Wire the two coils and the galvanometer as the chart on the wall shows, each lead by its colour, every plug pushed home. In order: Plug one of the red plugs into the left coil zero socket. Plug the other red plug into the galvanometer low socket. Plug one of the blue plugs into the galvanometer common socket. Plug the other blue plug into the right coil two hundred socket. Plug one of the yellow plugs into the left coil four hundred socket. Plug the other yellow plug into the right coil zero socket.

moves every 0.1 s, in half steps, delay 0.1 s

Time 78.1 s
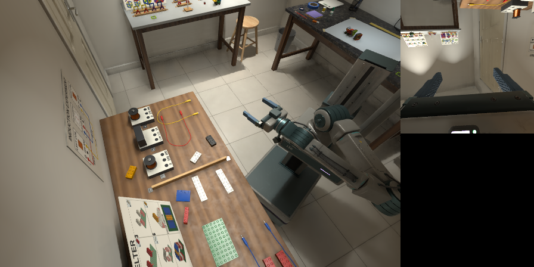C555 R559659403437508577423502436110e666671307

hold
B503500496
B512500485
B524499468
R497502500 B536498451
B545497439
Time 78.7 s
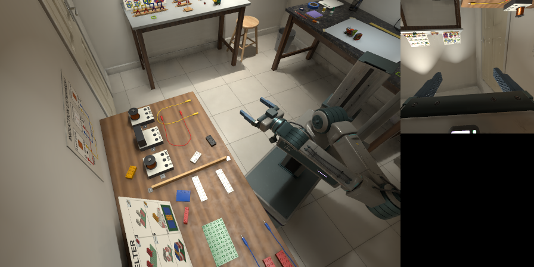C555 R554659405441508580420502441110e659671304

B553497432
R498500501 B558496426
B560496423
B558496423
B554496430
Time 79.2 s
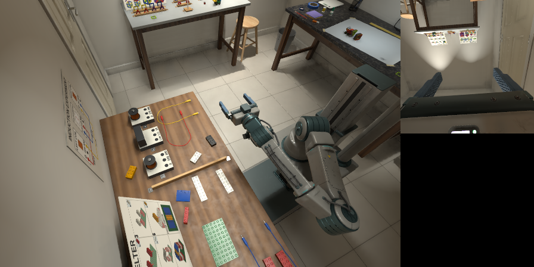C555 R534659415463508593407502463110e613670292

B547497438
B539498451
B528499466
R502498499 B516499481
hold
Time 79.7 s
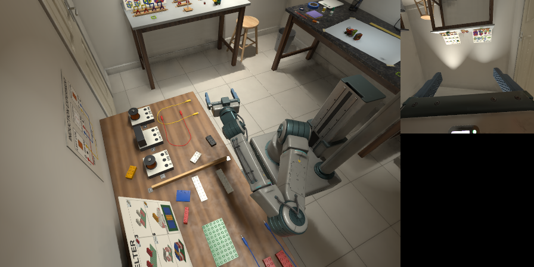C555 R521659425480508598402503480110e572670290

hold
hold
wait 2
R500500500
hold
hold
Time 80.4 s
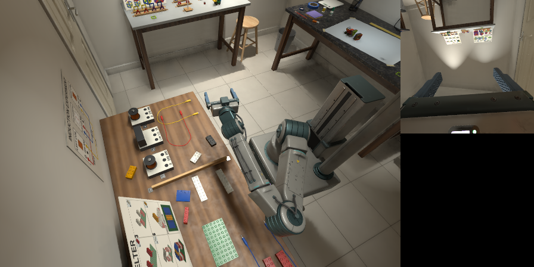C555 R521659425481508598402502480110e570670290

R467514510494498499460 B500500500
R432530520488498497460
R402542527479496496460
R395546528474494495460e431430545
R394546529470492493470e431414555
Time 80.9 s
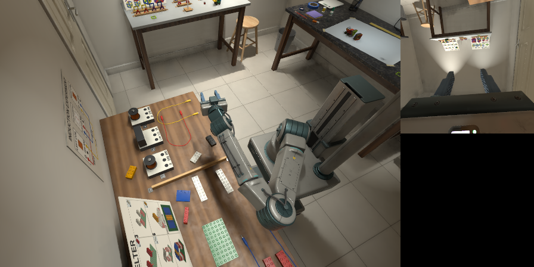C555 R507665429479518596402502479041e562665294

R392548530467492493500e432412565
R392546530464490492500e436404577
R394548529464490492500
R394546529463490491500
R392548530461488489500
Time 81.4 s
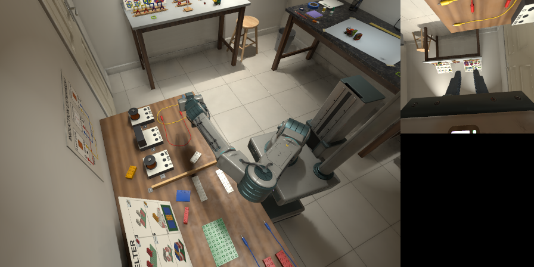C555 R481677436476545586404502472026e545645311

R394546529461488489500e443422620
R395548528461488489500e443444622
R398554525464488490500
R403564524470488490500
R415576520485490497500
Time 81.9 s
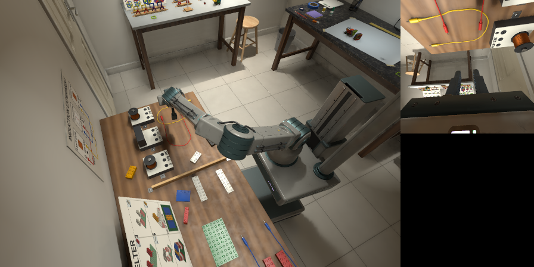C555 R455690443475572565407501463026e529631339

R429588516502490503500
R453600508515494509500e462582496
R474604505517498509500
R490598500513500507500
R497582500508500504500
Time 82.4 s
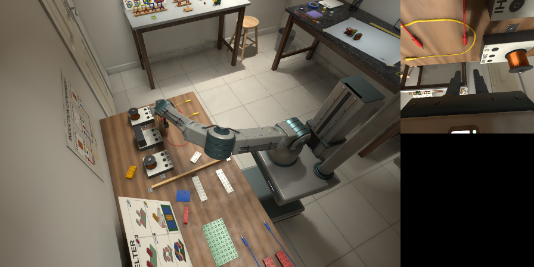C555 R441713446470568567409500459026e518646347

R503548500
R502520499
R500502500501498502500
hold
hold
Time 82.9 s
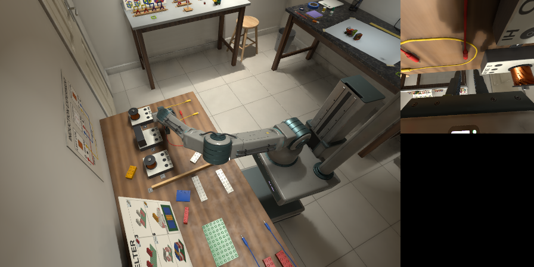C555 R441721446468566569409500458026e516653346

hold
R503524500500506500500
R503546500500512500500e490560490
R500556500e488564494
R500546500500506500500
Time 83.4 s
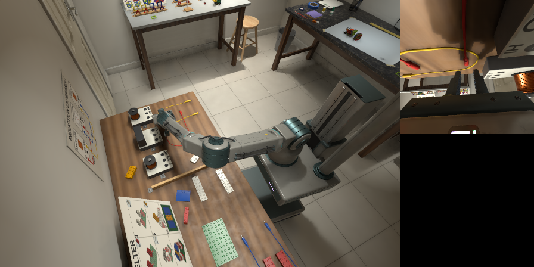C555 R442727446472566570407500463026e515659345

R501528502500502500500
hold
R500500500
hold
hold
R500500500500500500474
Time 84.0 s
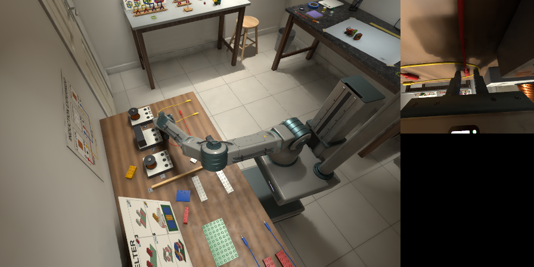C555 R442732446473566570407500464026e514665345

hold
hold
hold
R500484500
R500456500
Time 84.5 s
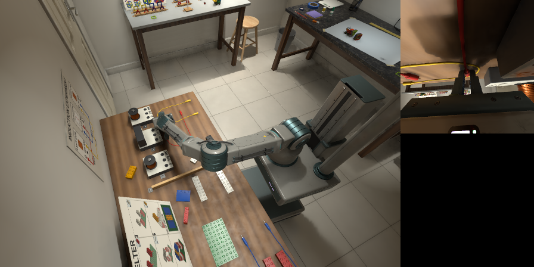C555 R442732446473566570407500464011e514665345

R500426500499502508500
R500408500496504521500
R500404497494504532500e525420490
R501408492494504538500
R504418482492504539500
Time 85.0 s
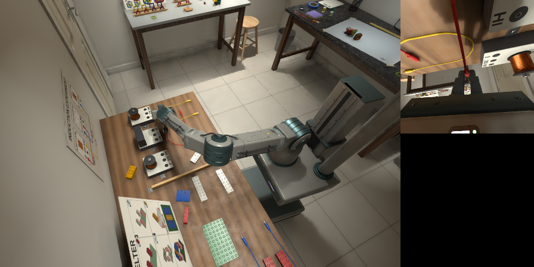C555 R442715446466564569407487466011e518651344

R505426474489504539500
R507438467486504538500
R508448458484504535500
R509458453481502535500
R510468447478502534500
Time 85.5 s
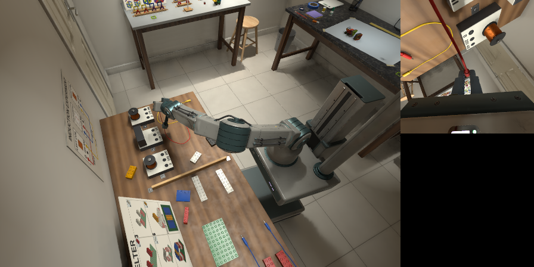C555 R443697439449556565415455472011e529628344

R513476447477502533500
R513482445475500530500
R512486443472500529500
R513490445470500530500
R513494445471500528500
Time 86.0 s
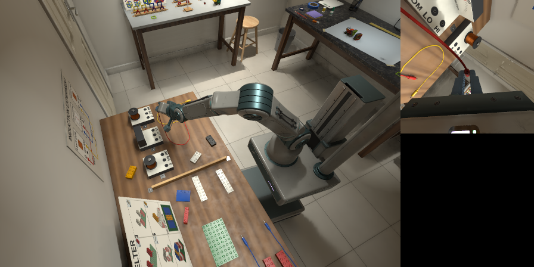C555 R446691426434552555432429486011e543605360

R511492446467498523500
R511494446465498520500
R514494449465498520500
R514496449463500518500
R512494450462500516500
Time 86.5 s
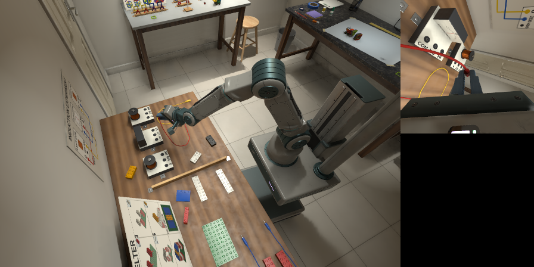C555 R450690412423551540448415508011e553596373

R512494450461500512500
R512496450462500509500
R512494450460500508500
R512496450459498506500
R512494453460500503500
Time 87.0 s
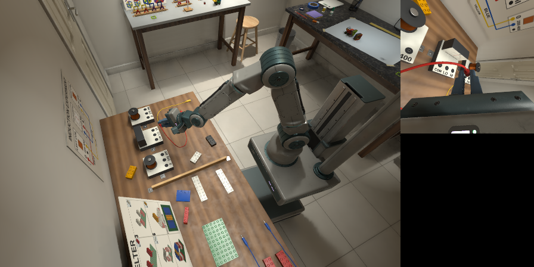C555 R453688399418552523457417537011e559592380

R511494451460502501500
R511494449460502498500
R511494449459500496500
R511496449460502493500
R510496447461504489500
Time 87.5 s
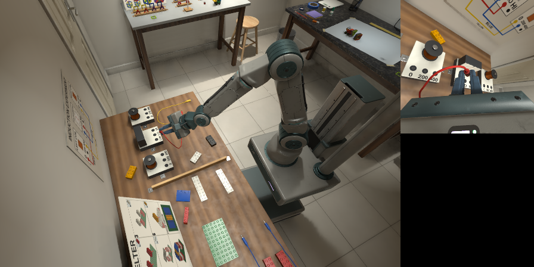C555 R456687387418557504458435563011e565590387

R510500444462504486500
R510504444463504485500
R510514444464506482500
R508524441464506480500
R506540445467508477500
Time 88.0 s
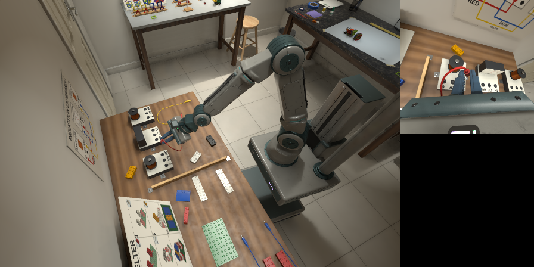C555 R458688373425565488456464582011e566590392

R504558456470508475500
R503574468473508475500
R501588484476508478500
R499588496482506483500
R498576501
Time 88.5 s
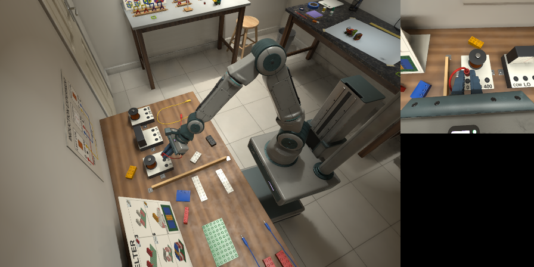C555 R459703364438574475458495590011e554597400

R500550500
R502524499500500500500
hold
hold
hold
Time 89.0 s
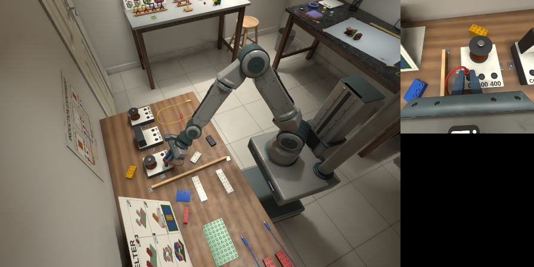C555 R459714364440576473459500591011e547604404

hold
R501508504498500501500
R503516508497500502500
R503522508497500502500e490522536
R501520502e488520524
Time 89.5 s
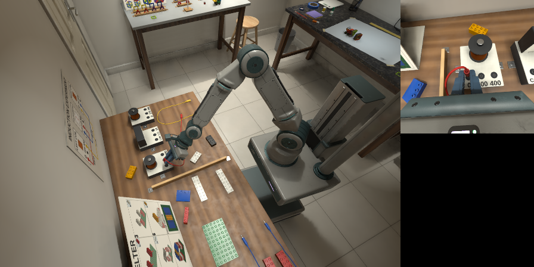C555 R459716364440575472459501591011e546605406

R500520500e487516513
R499520498e488514507
R500520500498500501500e487514510
R500518500
R501520502496500505500
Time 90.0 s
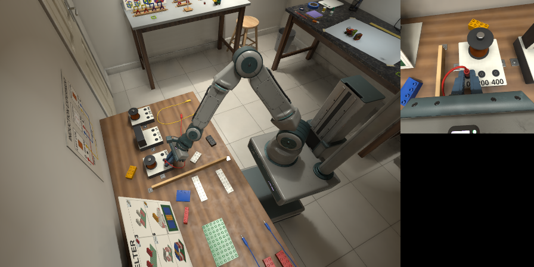C555 R459721364439574472459501591011e543609410

R501522502
R500520500502500496500
R497522500506500485500
R500522500504500489500
R501516502500500500500
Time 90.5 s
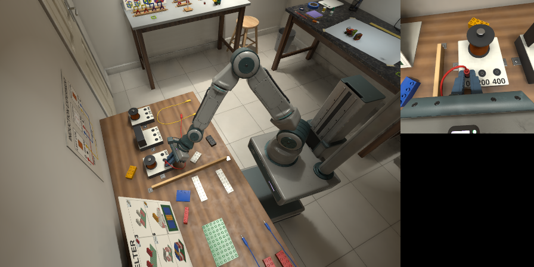C555 R459723364439574471459501591011e541611411

hold
R501514502
R501506502
R501498502
R501496502
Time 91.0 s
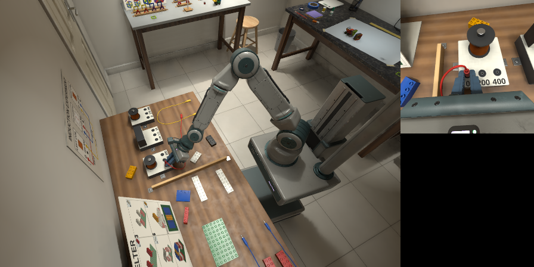C555 R459723364438573471458501591011e541611412

hold
R501496502502500499500
hold
hold
R501496502500500500515
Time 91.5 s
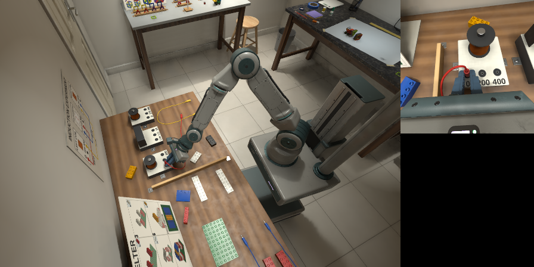C555 R459723364439574472458501591011e541611411

hold
hold
hold
R512484506
R534454514
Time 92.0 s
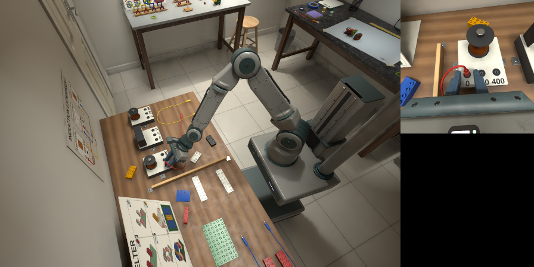C555 R459723365439574472459501591026e542610411

R546422520506498501500
R543402520517496499500
R530400522529492498500
R522406531536490495500
R515424549539488495500
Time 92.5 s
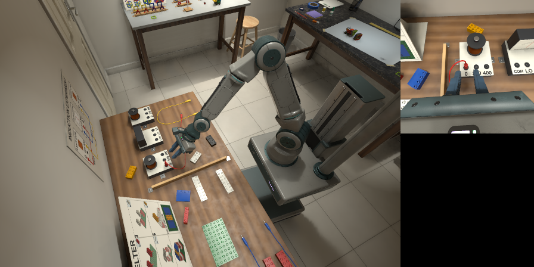C555 R468704369440577478456492589026e560595402

R510444563539486495500
R507468575538486494500
R505482579538486491500
R503492576538484491500
R502496572537482489500
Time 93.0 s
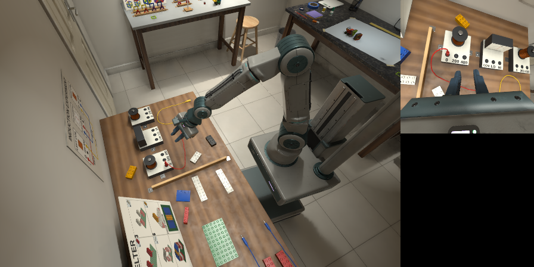C555 R471692385446584498445467577026e571587387

R501502570536480488500
R500504568536480488500
R500504568536480488500
R500502566535480486500
R500502566535482486500
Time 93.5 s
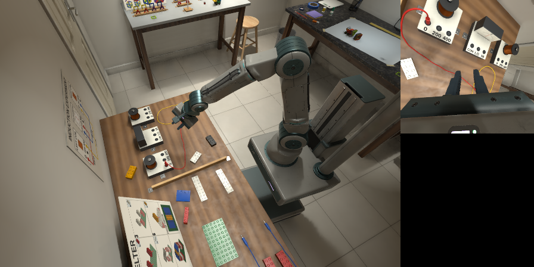C555 R471692402453587516430452553026e569588386

R500504563533482484500
R502502564533482484500
R500502566532482483500
R500504566533482480500
R500504566533482480500
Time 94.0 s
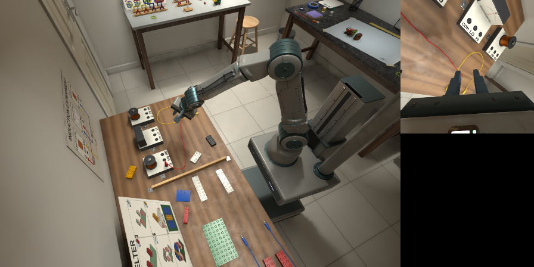C555 R471692419461585534416451526026e564590386

R500506566533484480500
R501508567531486478500
R500514566532486476500
R501522570530488474500
R501532567529488472500
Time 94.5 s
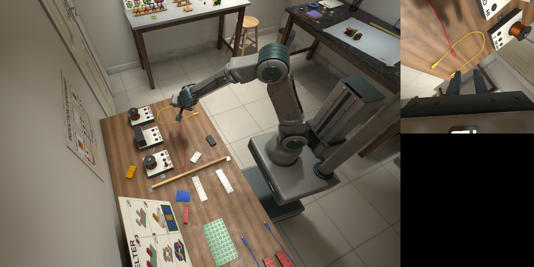C555 R471695435471580552406465501026e556594386

R500546563528490471500
R499566551528492471500
R497586532527494469500
R498594517523494475500
R499590506515496483500
